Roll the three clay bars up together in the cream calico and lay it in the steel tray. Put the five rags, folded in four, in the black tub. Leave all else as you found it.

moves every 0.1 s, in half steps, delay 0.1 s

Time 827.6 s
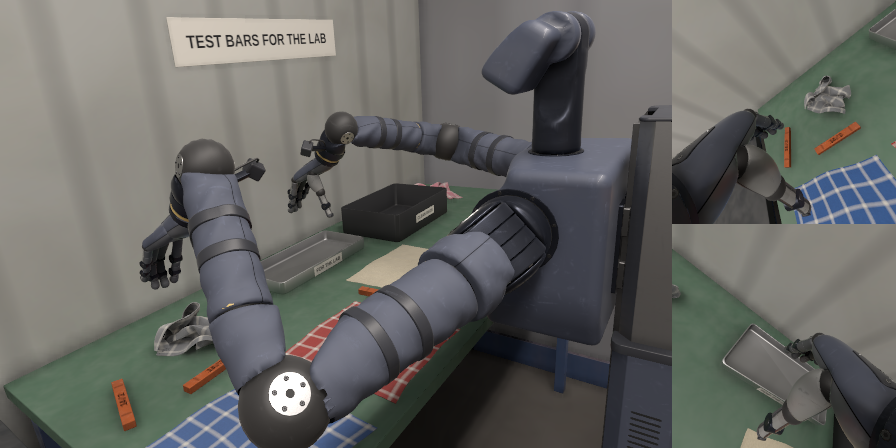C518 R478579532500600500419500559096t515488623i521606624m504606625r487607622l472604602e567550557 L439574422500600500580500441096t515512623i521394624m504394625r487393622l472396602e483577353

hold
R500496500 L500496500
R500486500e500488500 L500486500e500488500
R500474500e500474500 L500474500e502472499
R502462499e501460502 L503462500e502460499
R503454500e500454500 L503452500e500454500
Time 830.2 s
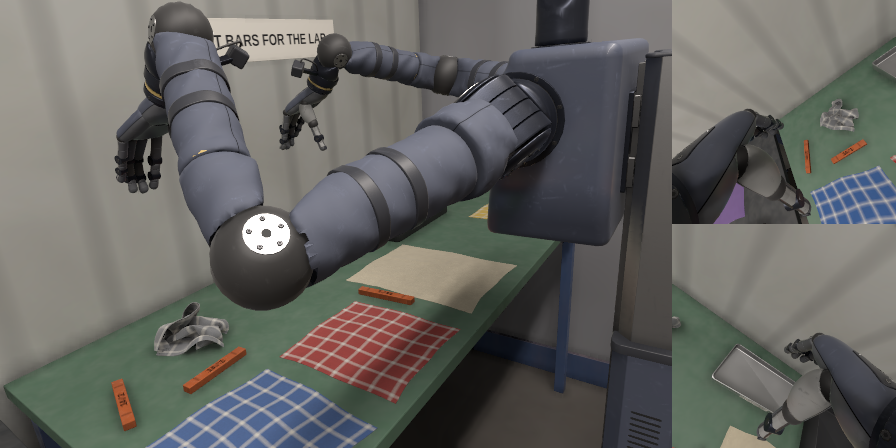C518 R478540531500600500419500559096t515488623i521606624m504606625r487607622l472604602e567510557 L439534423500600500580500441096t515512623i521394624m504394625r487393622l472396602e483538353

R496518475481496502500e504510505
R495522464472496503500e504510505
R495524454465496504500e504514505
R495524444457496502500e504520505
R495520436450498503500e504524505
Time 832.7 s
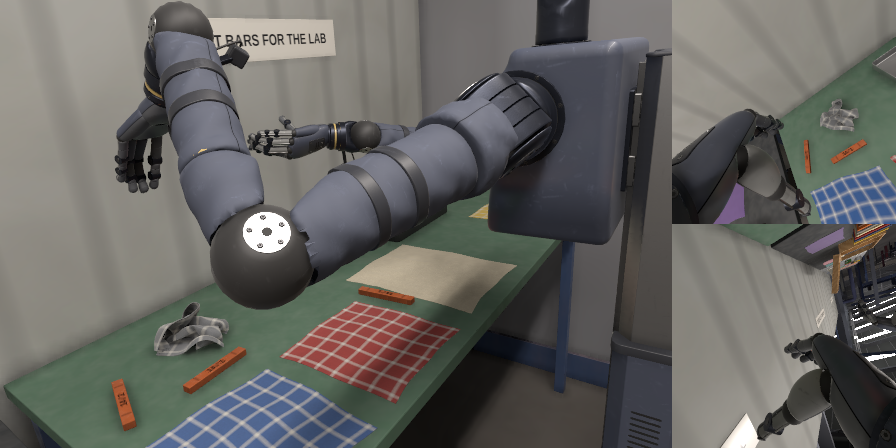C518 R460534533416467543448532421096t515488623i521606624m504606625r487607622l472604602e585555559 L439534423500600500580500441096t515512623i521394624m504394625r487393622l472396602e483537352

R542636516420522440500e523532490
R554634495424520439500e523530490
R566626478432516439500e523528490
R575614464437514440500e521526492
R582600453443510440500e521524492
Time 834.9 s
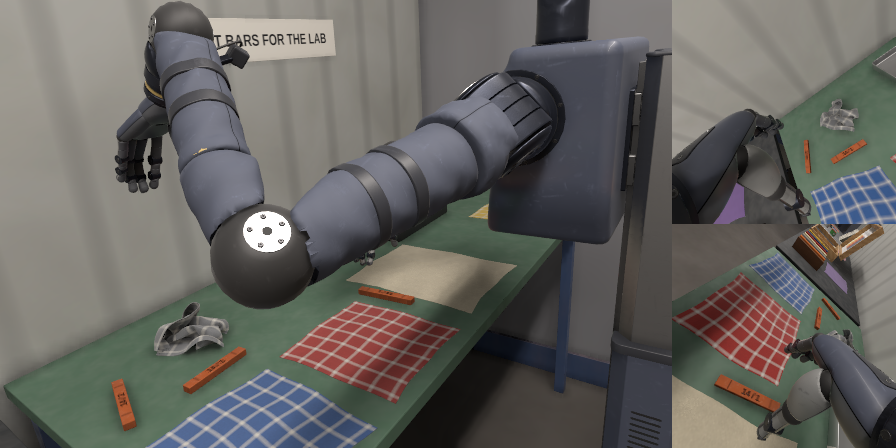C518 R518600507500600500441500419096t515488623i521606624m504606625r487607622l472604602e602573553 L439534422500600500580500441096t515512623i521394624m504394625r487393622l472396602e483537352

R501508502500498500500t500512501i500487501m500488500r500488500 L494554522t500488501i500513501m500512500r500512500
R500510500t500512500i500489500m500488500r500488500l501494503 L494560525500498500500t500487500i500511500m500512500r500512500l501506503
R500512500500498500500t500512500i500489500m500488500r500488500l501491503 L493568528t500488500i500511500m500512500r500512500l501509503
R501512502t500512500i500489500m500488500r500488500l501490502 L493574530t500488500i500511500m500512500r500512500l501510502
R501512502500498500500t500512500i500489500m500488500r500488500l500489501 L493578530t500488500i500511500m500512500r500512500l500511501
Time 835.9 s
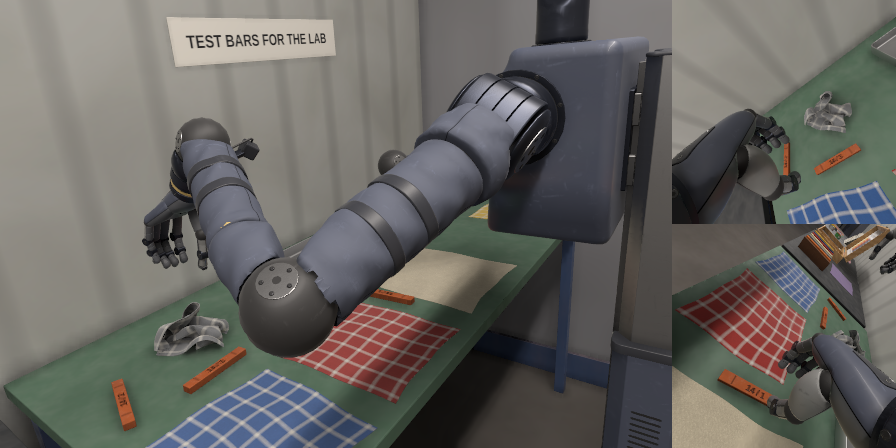C518 R518605507500600500444500417042t515519624i521575625m504576625r488575622l473578609e603574552 L435571437501600500581499442040t516479624i521425625m504422625r488424622l473422609e487553356

R503514500t500504500i500498500m500499500 L496580525t501485497i500508498m500502499
R501514502t500497501i500503501 L497576522t500501500i500500499m500501500
R501514502i500505501m500501501 L496570518t499505501i500498500
R500516500500498500500 L497566512
R500516500 L499564508
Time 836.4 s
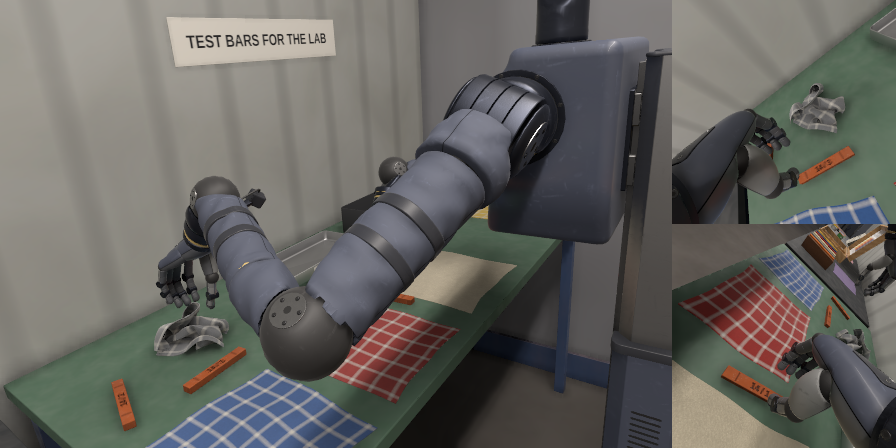C518 R519609508500600500444500417037t515521625i521573626m504574625r488574622l473576609e604575551 L434592443500600500582500443036t515478624i521427625m504425625r488425622l473423609e490562360

R500516500 L499560506
R500518500 L499558506
R500520500 L499558506
R500520500 L501554504
R500518500 L500548503
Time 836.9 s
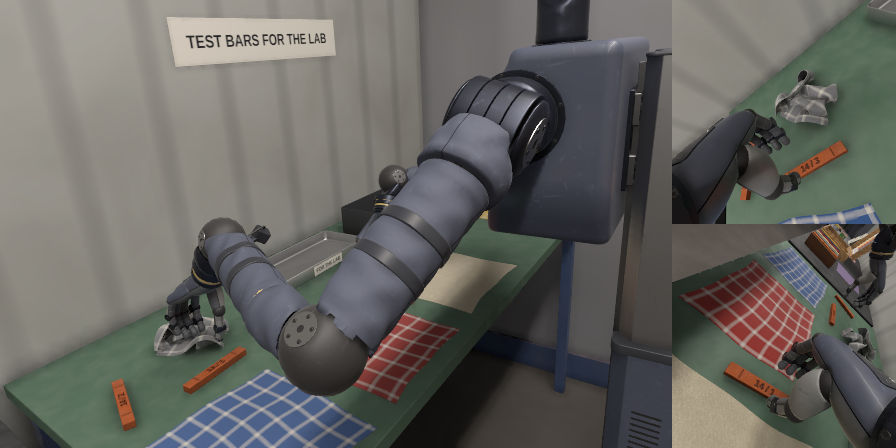C518 R519614508500600500445500416038t515520625i521573625m504573625r488574622l473576609e604577550 L433609445500600500582500443040t515480624i521426625m504425625r488425622l473423609e493569362

R502516499 L500540503
R502512499 L502530503
R500506500 L500514500
L500504500
hold
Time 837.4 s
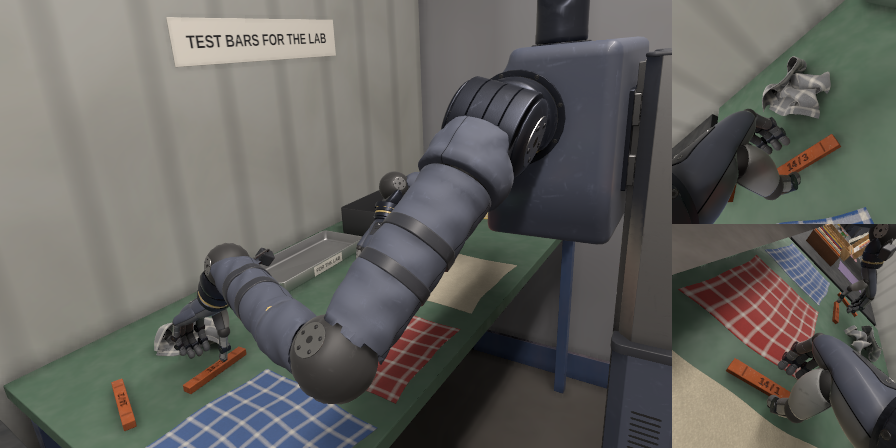C518 R519618508500600500445500416038t515520625i521573625m504573625r488574622l473576609e605578549 L433618446500600500582500443040t515480624i521426625m504425625r488425622l473423609e496572363

hold
R500510500 L500510500
R500522500 L500520500
R502530499 L500530500
R500530500 L500532500
R500526500 L500526500
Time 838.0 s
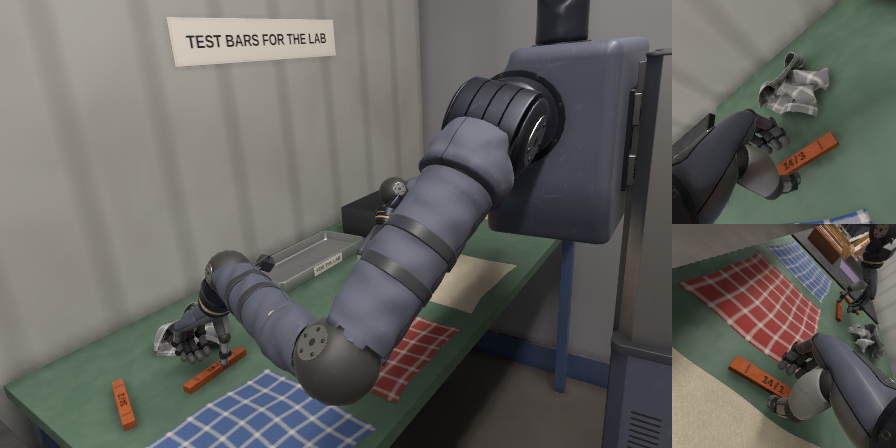C518 R519622508500600500445500416038t515520625i521573625m504573625r488574622l473576609e605579548 L433622446500600500582500443040t515480624i521426625m504425625r488425622l473423609e496573364

R500518500 L500518500
R500510500
hold
L500500500
Rt500506500i500496500m500495500r500496500l500496500 Lt500495500i500503500m500504500r500504500l500504500
Rt500507500i500495500r500495500l500495500 Li500504500m500505500r500505500l500505500
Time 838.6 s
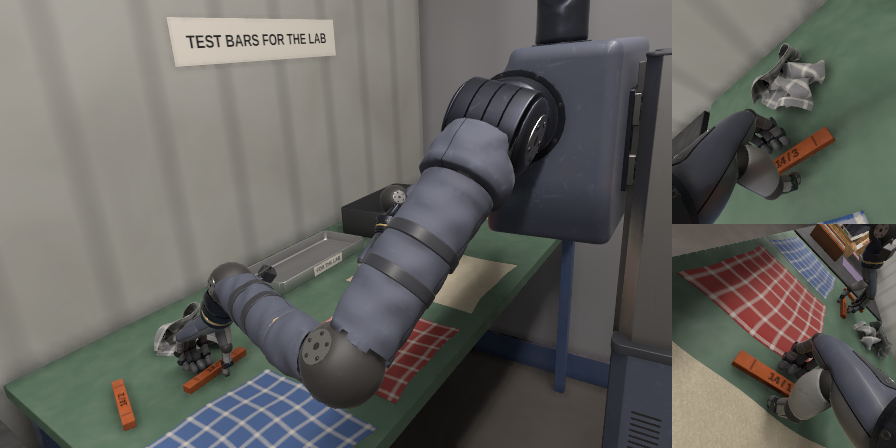C518 R518626508500600500445500416038t515520625i521573625m504573625r488574622l473576609e606580547 L433626446500600500582500443040t515480624i521426625m504425625r488425622l473423609e497575364

Ri500495500m500495500r500495500l500495500 Lt500495500i500504500m500505500r500505500l500505500
Rt500506500i500495500m500495500r500495500l500495500 Lt500496500i500504500m500505500r500505500l500505500
Rt500505500i500495500m500495500r500495500l500495500 Lt500496500i500504500m500505500r500505500l500505500
Rt500505500i500495500m500494500r500495500l500495500 Lt500496500i500504500m500505500r500505500l500505500
Rt500506500i500495500m500494500r500495500l500495500 Lt500496500i500504500m500505500r500505500l500505500
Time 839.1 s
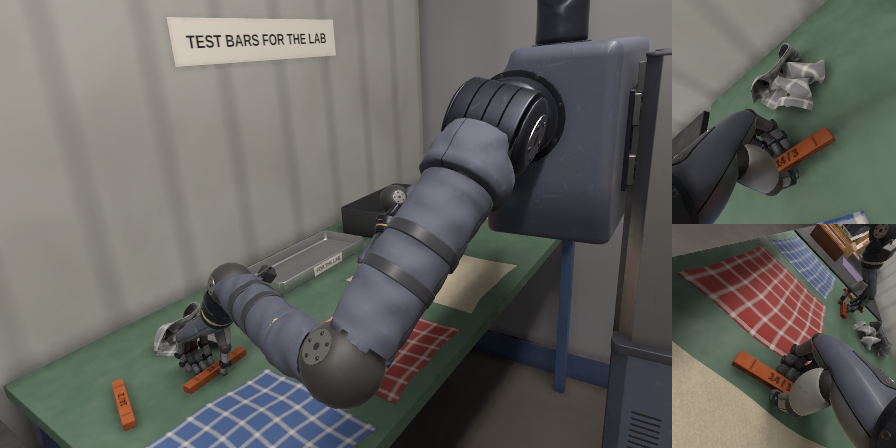C518 R518626508500600500445500416022t515529625i521565625m504565626r488566622l473568609e606580547 L433626446500600500582500443026t515473624i521432625m504433625r488433622l472431609e497575364

Rt500501500i500495500m500494500r500495500l500495500 Lt500495500i500504500m500505500r500505500l500505500
Rt500503499i500499500m500498499r500493500l500494500 Lt500496500i500504500m500505500r500505500l500505500
Rt500510497i500497499m500498498 Lt500501500i500504500m500501500r500505500l500505500
Rt501518495i500495498m500497498r500498499l500497500 Li500505500r500500499l500505500
Rt501522493i500492497m500496498r500497499 Lt500494499i500501500m500502499r500501499
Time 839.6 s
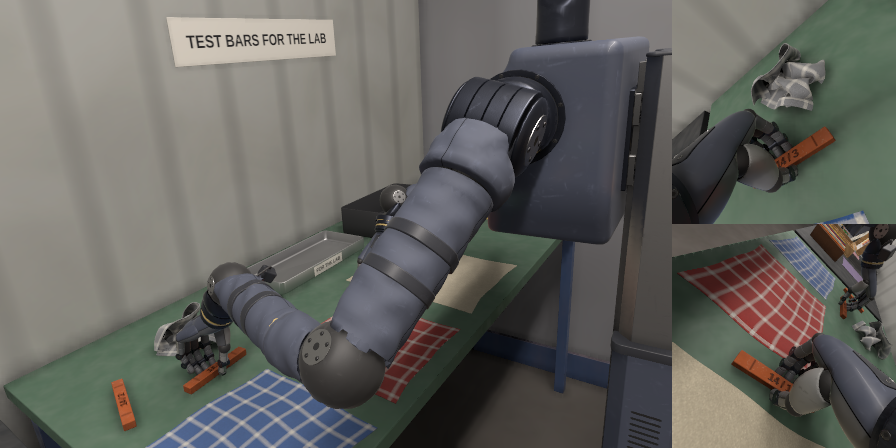C518 R518626508500600500445500416017t516529625i521562626m504561626r487559623l472559609e606580547 L433626446500600500582500443018t515471625i521438625m504438626r487439622l472439609e497575364

Rt501520493 Lt501486497i500502499m500504499r500501500
Ri499490497m500494498 Lt501480494i500506497m500505498r500501500
Rr501496498 Lt501480494i500508497m500506498r500503499
Rt500518494 Li499509497m500507497r500504499
Lt501482494i499510497
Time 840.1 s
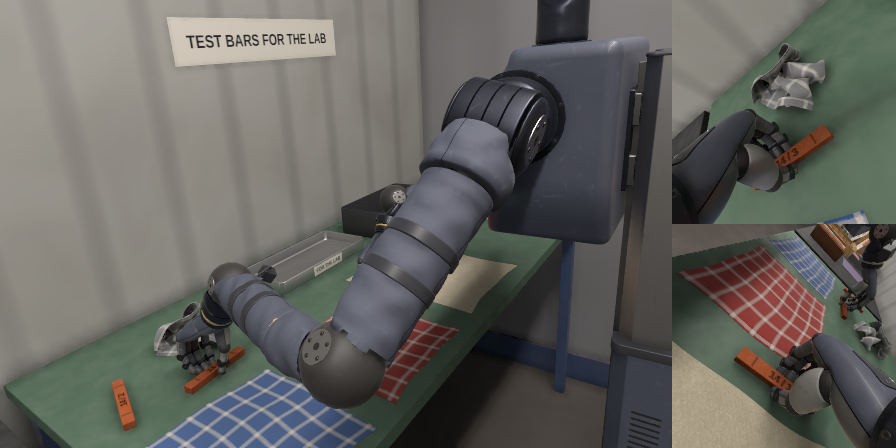C518 R518626508500600500445500416015t516532624i521562625m504561625r487560622l472558609e606580547 L433626446500600500582500443015t516468625i521438625m504439626r487439622l472442609e497575364

hold
Rm501495498r500498499 Lr501503499
hold
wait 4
R501490502501502502500 L501490502t499482494
R502480503501506502500 L503478500
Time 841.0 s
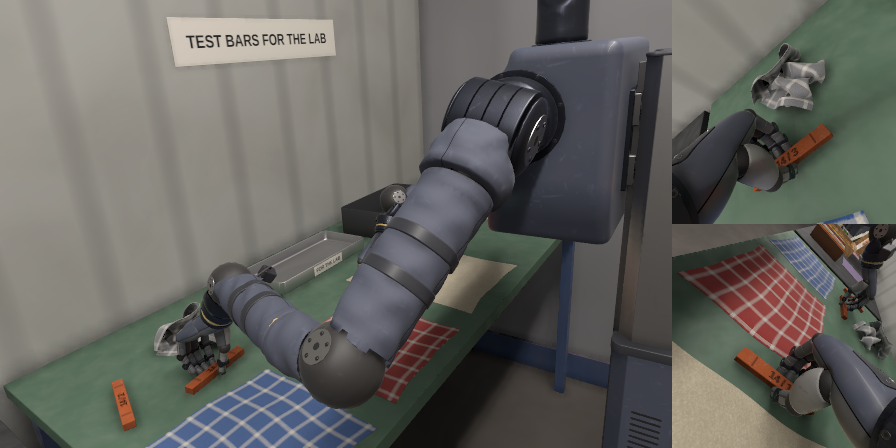C518 R518626508500600500445500416015t516532625i521562625m504561625r487560622l472558609e606580547 L433626446500600500582500443015t516468625i521438625m504439625r488441622l472442609e497575364

R504470505500508500500 L504466502
R504468502500508500500 L504464502
R504472505500508500500t499518494 L504466502
R505480506500510500500 L504472502
R505486506500512500500 L506478505
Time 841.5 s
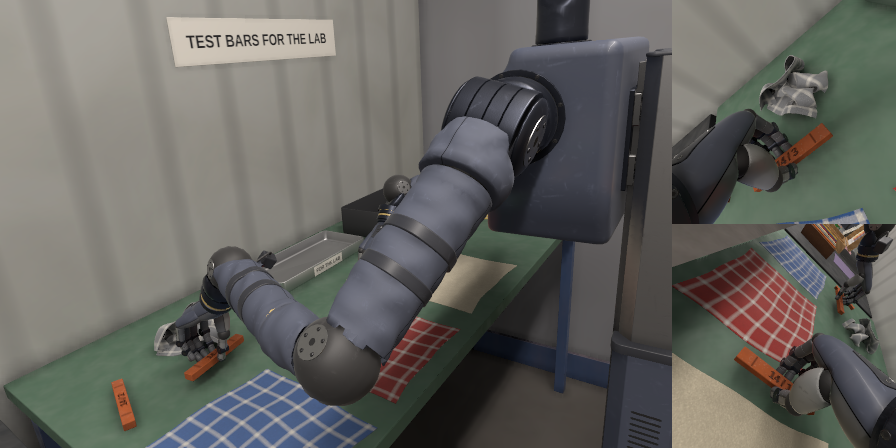C518 R519620509500600500440500420015t516532625i521562626m504561625r487560622l472558609e608578549 L434619446500600500582500443015t516468625i521438625m504439625r488441622l472442609e496573363

R506492508500512500500 L509482508
R508494511500516500500 L513484510
R510496513500518500500 L517486512
R512496513500520500500 L519486516
R513496518500524500500 L522486519500502500500
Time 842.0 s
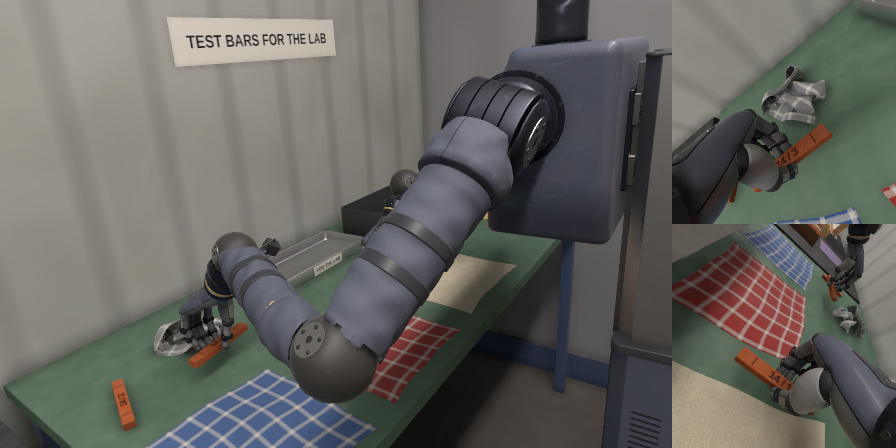C518 R521617511500600500429500429015t516532625i521562626m504561625r487560622l472558609e612578550 L437614448500600500582500443015t516468625i521438625m504439625r488441622l472442609e495572364

R514496519500526500500 L524488519
R516498518500526500500t498518494 L527488522500502500500t498483494
R516498521500528500500 L529488526500502500500
R517498522500530500500 L530488527500504500500
R521498524500532500500 L533488528
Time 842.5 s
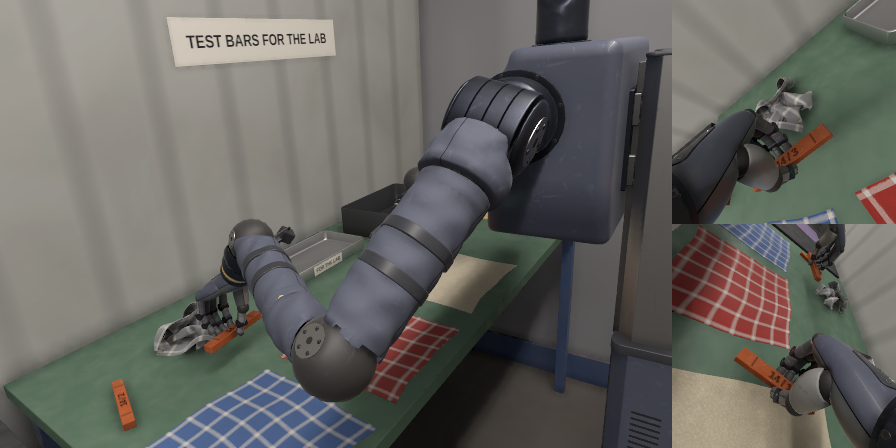C518 R525616516500600500414500448015t516532624i521562626m504561625r487560622l472558609e621577550 L444611454500600500581500441015t515469625i521438625m504439625r488441622l472442609e495574367

R521496524500534500500 L534488529500502500500
R519496526500534500500 L537490532500504500500
R519498526500534500500 L537492532
R519498526502534499500 L537492532500502500500
R521498524502534499500 L540492533500504500500
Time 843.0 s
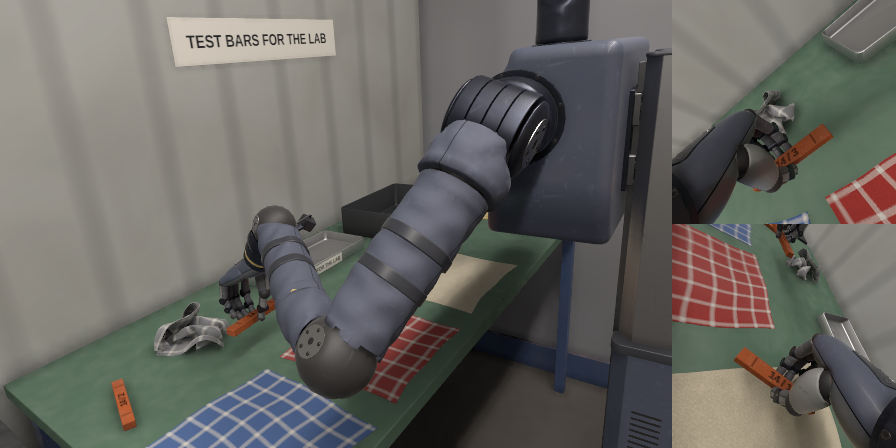C518 R530616523500600500403500477015t516532624i521562626m504561625r487560622l472558609e630577548 L453608462500600500579500439015t515469624i521438625m504439625r488441622l472442609e496577372

R522498526500534500500 L541492534
R520498527500534500500 L538492534500504500500
R520500527500532500500 L540494533
R519500526500532500500 L540496533500504500500
R518500524502532499500 L540496533
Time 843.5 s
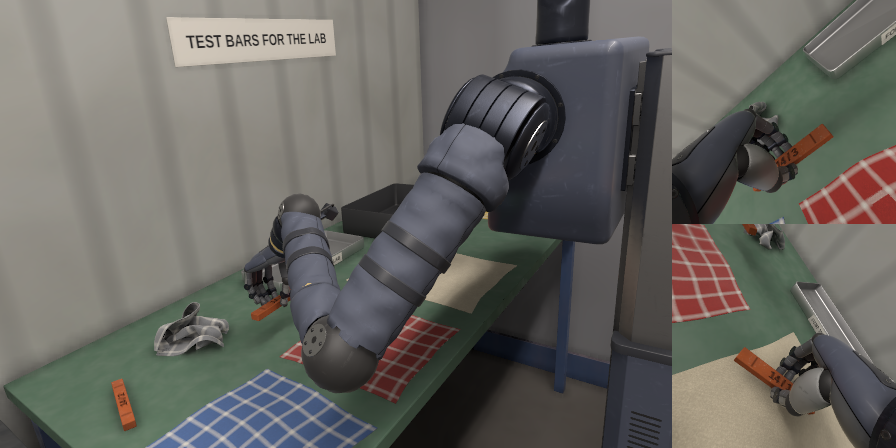C518 R536616530500600500400500509015t516532624i521562626m504561625r487560622l472558609e638578545 L464606471500600500577500437015t515469624i521438625m504439625r488441622l472442609e497581380

R518498524502530499500 L537496532500504500500
R518498524500528500500 L536496531
R518500524500528500500 L536498531500504500500
R520508523502528499500 L540500533500504500500
R518516524502528499500 L541500534502506499500
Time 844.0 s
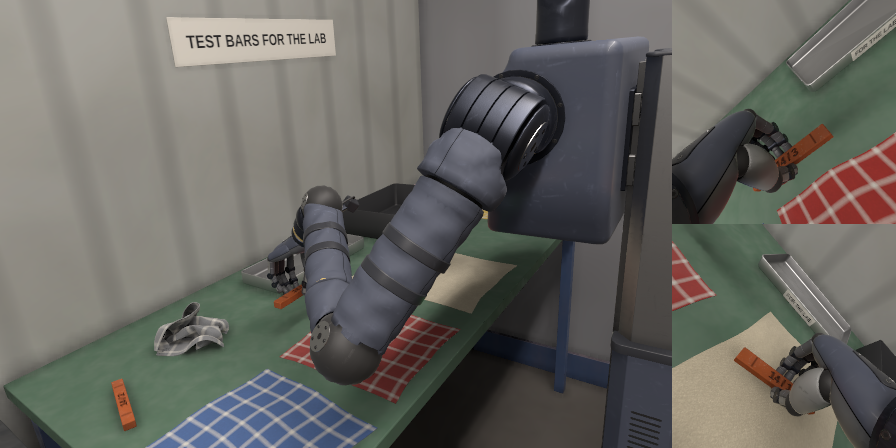C518 R541615537500600500407500537015t516532624i521562626m504561625r487560622l472558609e643579542 L474606480500600500575500434015t515469624i521438625m504439625r488441622l472442609e498585388

R516522521500524500500 L537498530t497483495i500509497m501506498r500504498
R512524516500518500500 L531498524499504498500
R507524510 L523500518
R502522503t497518494i500489496r501497499 L514500509t498482494r500502499
R500518500 L511500504
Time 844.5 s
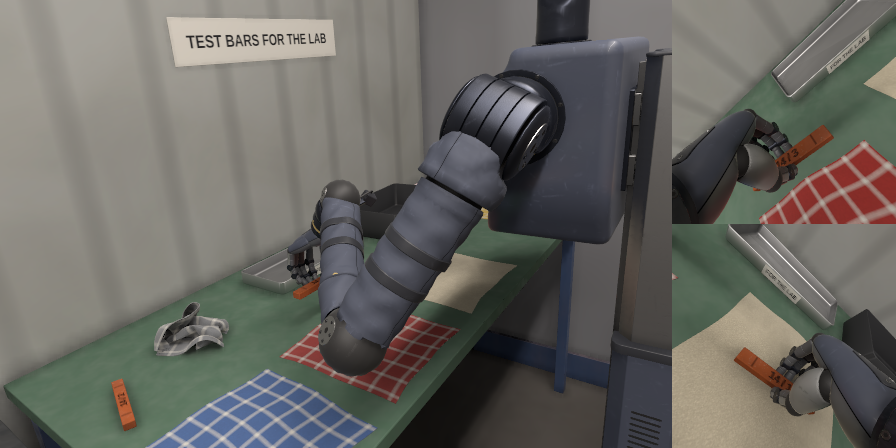C518 R545621542500600500415500553015t516532624i521562626m504561625r487560622l472558609e645581537 L483605488500600500573500431015t515469625i521439625m504440626r487441621l472442609e500587396

R500516497 L507500502
R502514499500502500500 L507500502
R500510500
hold
R499502498
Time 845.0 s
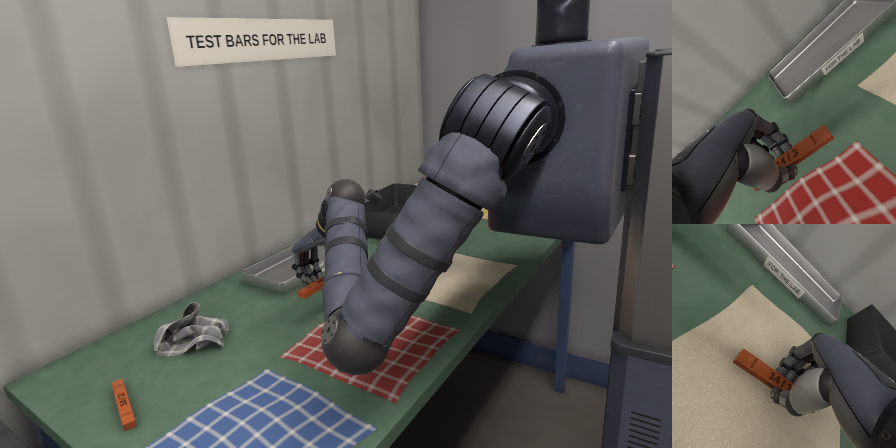C518 R545625542500600500416500554015t515531625i521561625m504561625r488560622l472558609e646582536 L485606488501600500573499431015t515469625i521439625m504439626r487440621l472442609e501588397

hold
hold
Rt499514496i500493498m500497499r500497499
Rt500505499i500498500m500499500r500499500
Rt500499500i500501500m500501500r500501500l500501500
Rt500498500i500502500m500502500r500502500l500503500
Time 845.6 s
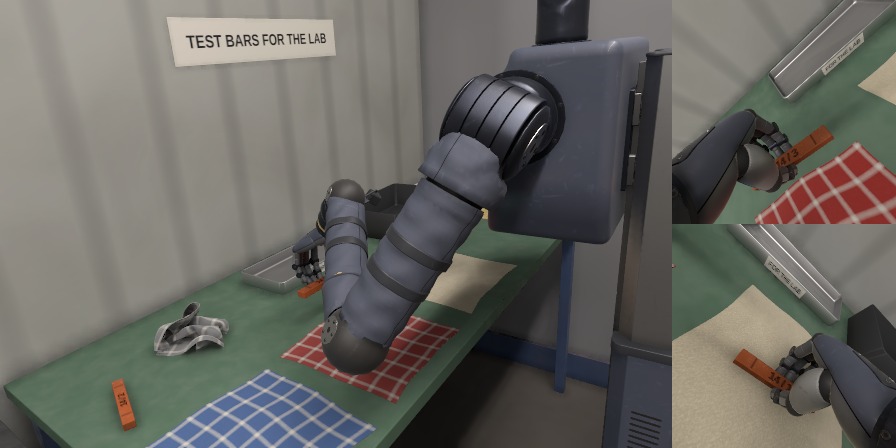C518 R544626542500600500416500554016t515531625i521562626m504561626r488560622l472558609e646582536 L485606488501600500573499431015t515469625i521439625m504439626r487440621l472442609e501588397

Rt499497500i500503500m500503500r500504500l500504500
Rt500496500i500504500m500504500r500505500l500505500
Rt500492500i500508500m500509500r500510500l501510500
Rl500510500
Rl500510500
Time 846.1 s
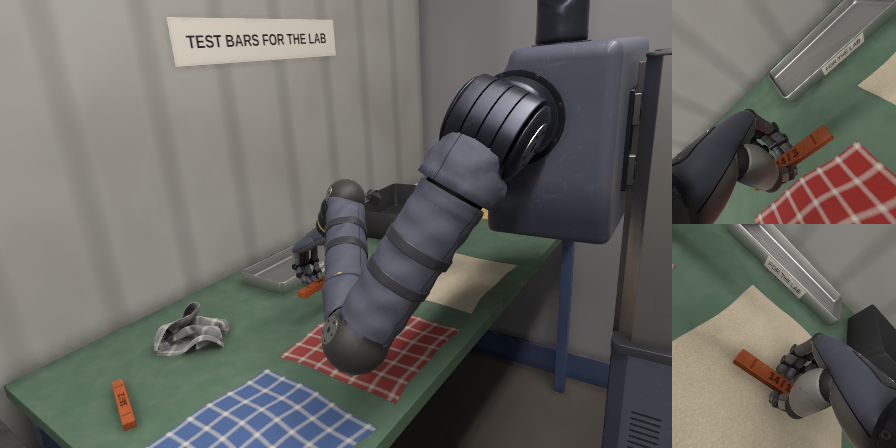C518 R544626542500600500416500554028t515525625i521568626m504567626r488567622l472565609e646582536 L485606488501600500573499431015t515469625i521439625m504439626r487440621l472442609e501588397

hold
Rt500500499
hold
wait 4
R500498500
R501486502
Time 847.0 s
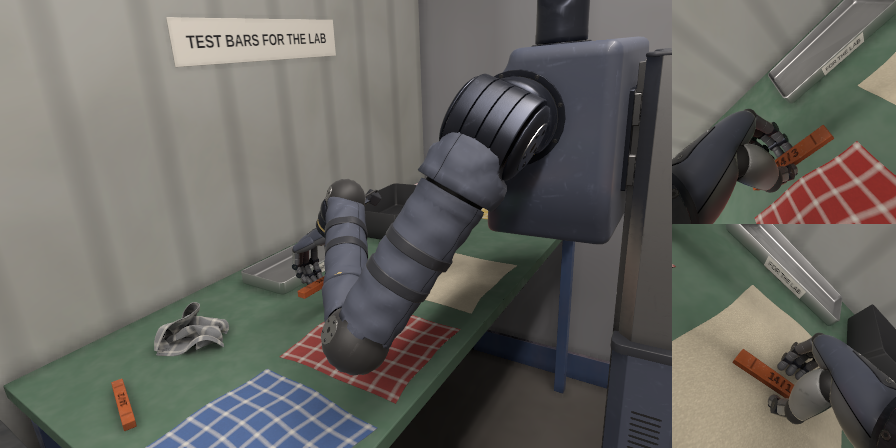C518 R544626542500600500416500554036t515521624i521572626m504572626r487573622l472575609e646582536 L485606488501600500573499431015t515469625i521439625m504439626r487440621l472442609e501588397

R502472503
R502464503
R502466503
R500478503
R498492501
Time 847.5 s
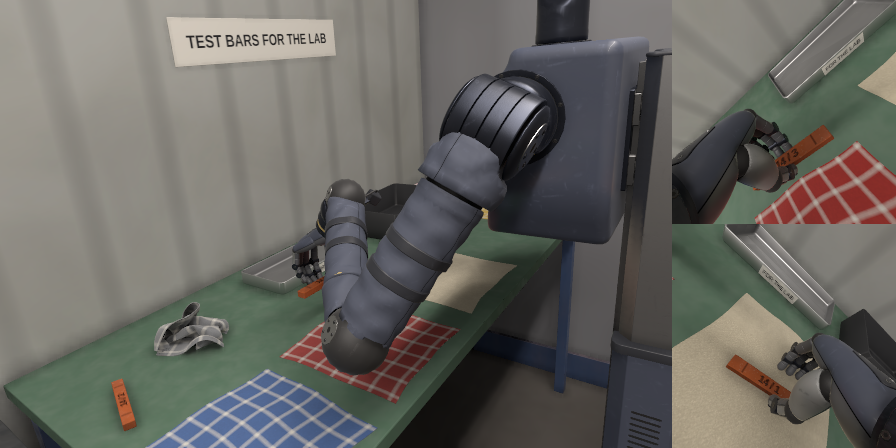C518 R545618543500600500416500554036t515521624i521572626m504572626r487573622l472575609e646581538 L485606488501600500573499431015t515469625i521439625m504439626r487440621l472442609e501588397

hold
hold
B500500499
B500500490
B500500474
R503500500 L502500503 B500500456
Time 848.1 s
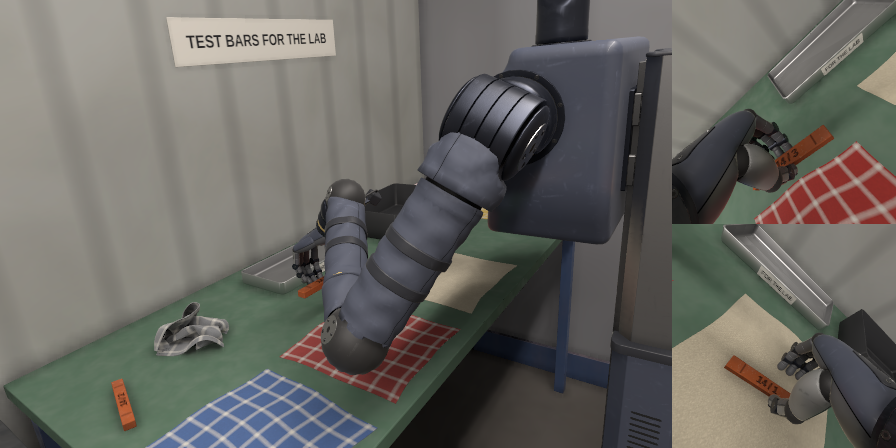C518 R546618543500600500416500555036t515521624i521572626m504572626r487573622l472575609e646580538 L485606489501600500572499431015t515469625i521439625m504439626r487440621l472442609e501588398

Lt499482494r501504499 B500500443
R504500502 B500500436
L503498500 B500500436
B500500442
B500500453
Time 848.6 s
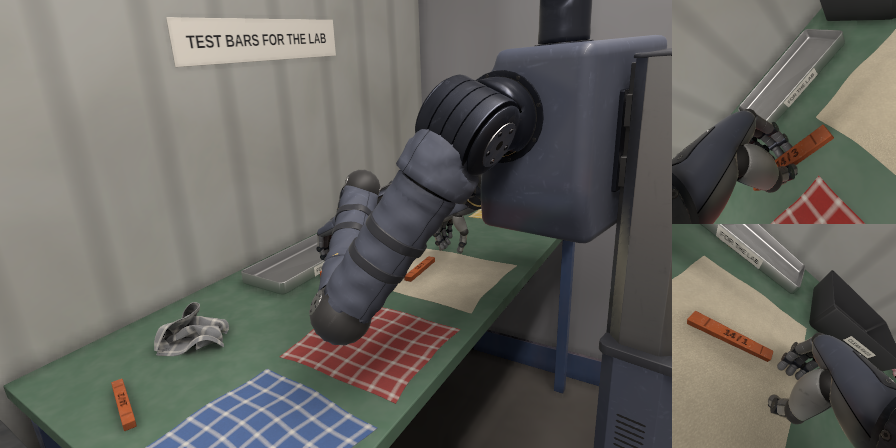C518 R569618551500600500429500571036t515521624i521572626m504572626r487573622l472575609e667580525 L499606511500600500556499417015t515469625i521439625m504440626r488441621l472442609e495588418

B500500469
B500500486
R496500498 L496500498
hold
hold
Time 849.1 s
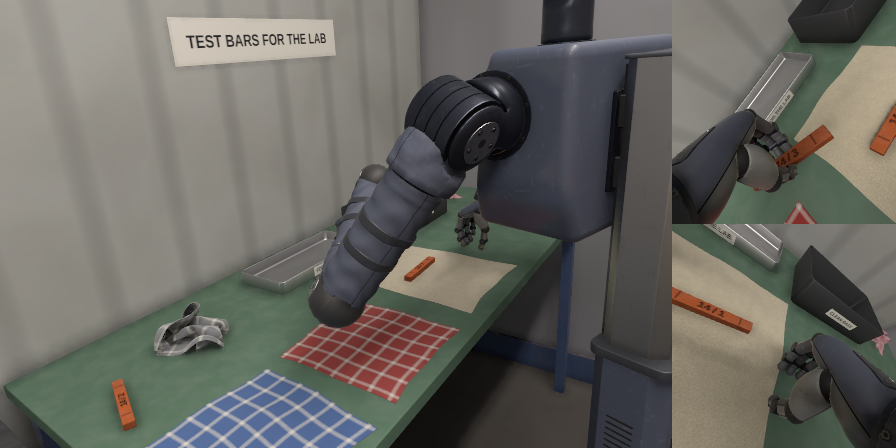C518 R581618553500600500437500578036t515521624i521572626m504572626r487573622l472575609e675580518 L508606521500600500548499412015t515469625i521439625m504440626r488441621l472442609e494588429

hold
hold
R496494518500492500500 L514504512495496496500
R490488537500482500500 L526508525490492493500
R490482553500476500500 L536510535488488491500
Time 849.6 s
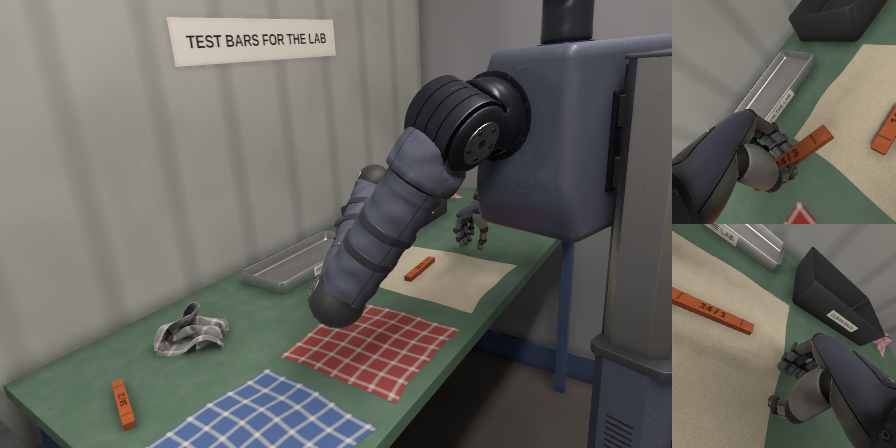C518 R580618554500600500435500576036t515521624i521572626m504572626r488573622l472575609e675580519 L508606521502600498549498413015t515469625i521439625m504440626r488441621l472442609e495588430

R488480561500472500500 L543512540486486491500
R486478565500468500500 L550514543483486488500t500483495m500507497e534494572
R486476565500468503500 L550514543485486486500e518480571
R484476562500470503500 L546516541486486488500e504472565
R483478558500472500500 L544518539486486488500e501468562
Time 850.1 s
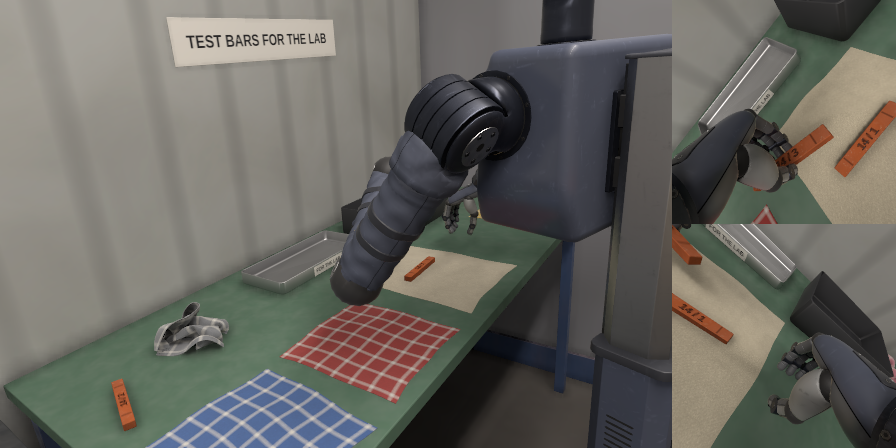C518 R577612571500600500417500556036t515521624i521572626m504572626r488573622l472575609e673571532 L520610531513598485558481421015t515469625i521439625m504440625r488441621l472442609e503587448

R482480553500472500500 L544520539488486487500e503468558
R481480552501472502500 L543522540489488486500e507468552
R482482549501472502500 L542524539490490487500e522478546
R481482544500474500500 L542524536492490489500e537488540
R482484536500478500500 L537524530493492490500e537494532
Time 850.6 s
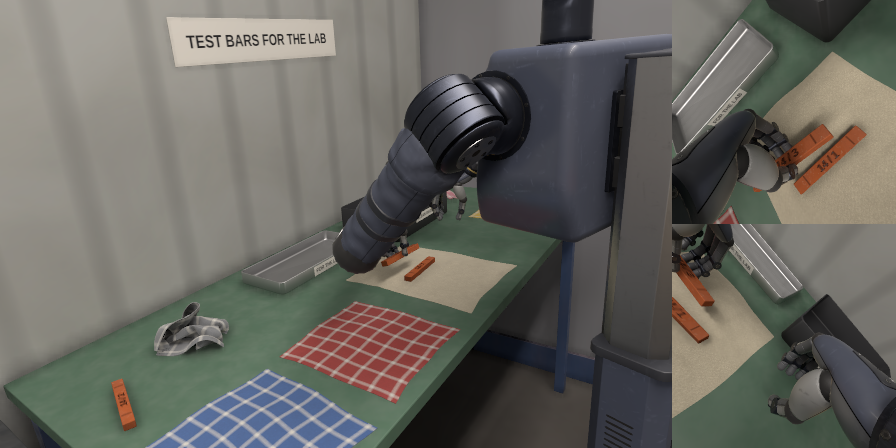C518 R572607585500600500405500532036t515521624i521572626m504572626r488573622l472575609e664567541 L533616542526593476564464431015t515469625i521439625m504440625r488441621l472442609e506579463

R486488528500484500500 L527518522494494492500e519490526
R494494515500492500500 L514508512e506490515
hold
hold
hold
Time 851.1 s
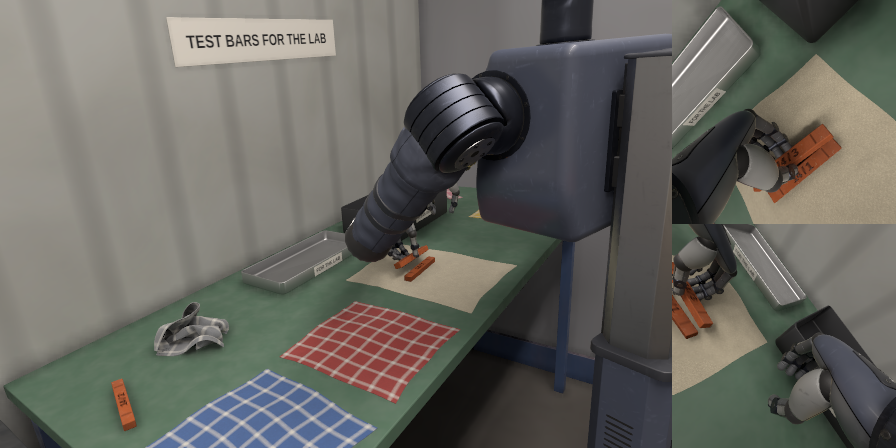C518 R569605592500600499402500520036t515521624i521572626m504572626r488573622l472575609e658566545 L539620547533591473564458436015t515469625i521439625m504440625r488441621l472442609e511577469

L500506500500496500500
L497514500500492500500e494498499
L499518498500490500500e490496500
L497516500500490500500e492498499
L499514498500492500500e499500498
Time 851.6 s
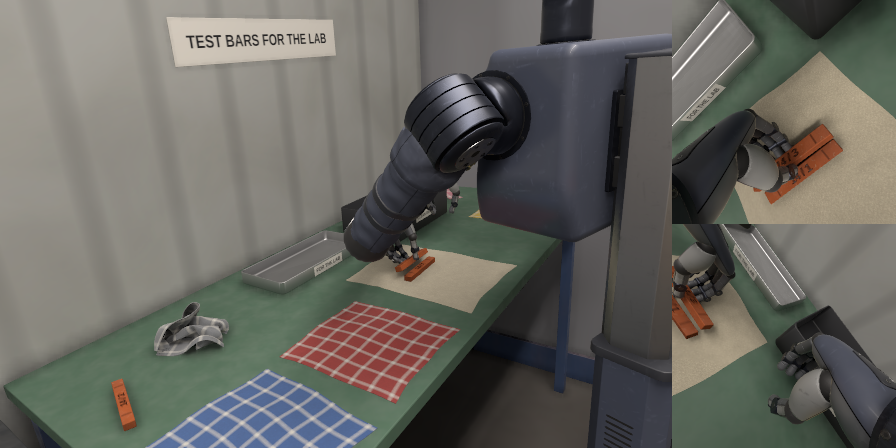C518 R569605592500600500402500520036t515521624i521572626m504572626r488573622l472575609e658566545 L539622547534591475568458439015t515469625i521439625m504440625r488441621l472442609e510577468

L499510498500494500500t499487496i500506498m500505498
L499506498500496500500t499495499i500502499m500502499r500501500
Lt500501500i500499500m500499500r500499500l500499500
Lt500502500i500498500m500498500r500498500l500497500
Lt500503500i500497500m500497500r500496500l500496500
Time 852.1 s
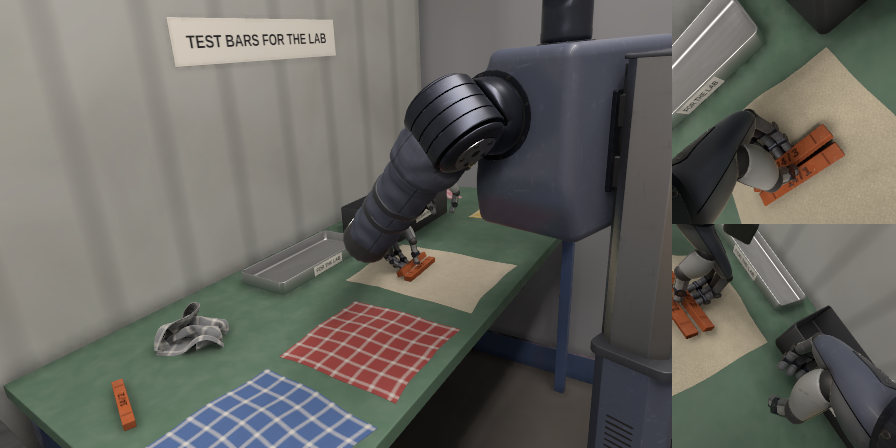C518 R569605592500600500402500520036t515521624i521572626m504572626r488573622l472575609e658566545 L539624546535591476570458443017t516470625i521438625m504439626r488441622l472442609e510577468

Lt500504500i500496500m500496500r500495500l500495500
Lt500505499i500495500m500493500r500492500l499489500
Lr500493500l500491500
Lt500501500l501493500
hold
